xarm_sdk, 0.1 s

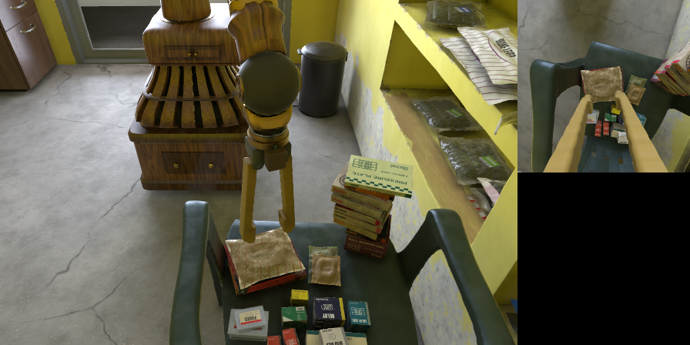R 982 303 589, 0 0 -100, -34 94 0, 60. Camera 1496 297 1167, -76 -2 -64, -1 100 -1
arm.set_servo_cartesian([981.9, 302.7, 589.2, -180.0, 0.0, -160.4])
arm.set_gripper_position(366)

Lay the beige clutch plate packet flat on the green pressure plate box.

arm.set_servo_cartesian([981.9, 302.7, 565.3, -180.0, 0.0, -160.4])
